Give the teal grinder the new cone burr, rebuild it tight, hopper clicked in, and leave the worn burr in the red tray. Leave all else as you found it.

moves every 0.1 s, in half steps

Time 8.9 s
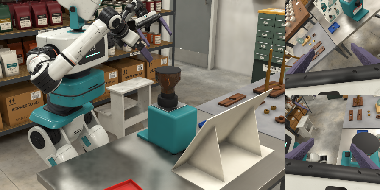C521 R497585592537563569569531435128e418591527 L525599716547562437412539473128e441606780

R527512480488532493500
R527512480488532493500
R527514480486532493500
R525514479486532493500
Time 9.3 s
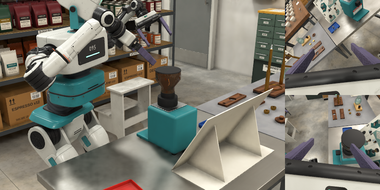C521 R503588588555567551552520417128e413589526 L525599716547562437412539473128e441606780

R524512477488532493500
R525510477488532493500
R525510477488532493500
R523510479488532493500
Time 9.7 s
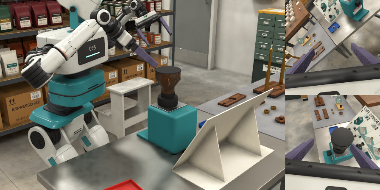C521 R508591583568567529531510405128e411586525 L525599716547562437412539473128e441606780

R521510478488530493500
R520510480488528493500
R516508485489524494500
R510506489493516495500
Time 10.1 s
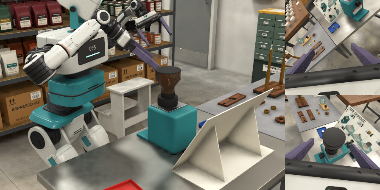C521 R512593579575566509512501401128e413583526 L525599716547562437412539473128e441606780

R505502493497508497500
hold
R500500500
hold
R504502501
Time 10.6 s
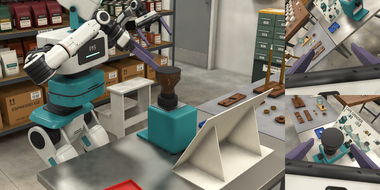C521 R513593578576565507509500400128e413582526 L525599716547562437412539473128e441606780

R518516502
R537532505
R553546507
R560552505e534518511
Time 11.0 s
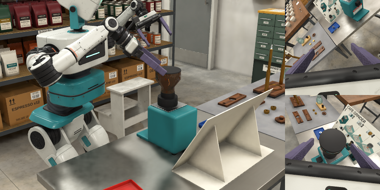C521 R522600579576565507510500400128e418585528 L525599716547562437412539473128e441606780

R557550506
R551542506500500500500
R539532504
R525522501
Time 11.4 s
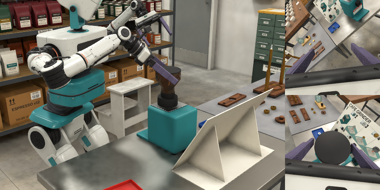C521 R532609580575565507510500400128e425589530 L525599716547562437412539473128e441606780

R510512502
hold
R500498500
R500498500500500500460
R500500500500500500460
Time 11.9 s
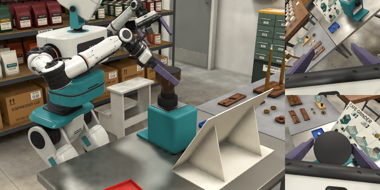C521 R533610580575565507510500400128e426589531 L525599716547562437412539473128e441606780

R500500500500500500460
R500500500500500500460
R500500500500500500490
R500500500500500500490
R500498500500500500490
R500492500
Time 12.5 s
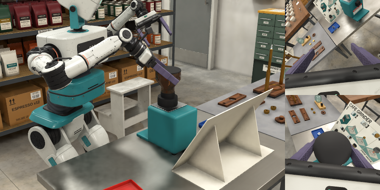C521 R533610580575565507510500400104e426589531 L525599716547562437412539473128e441606780

R499482502
R499472502
R500474500
R500476500
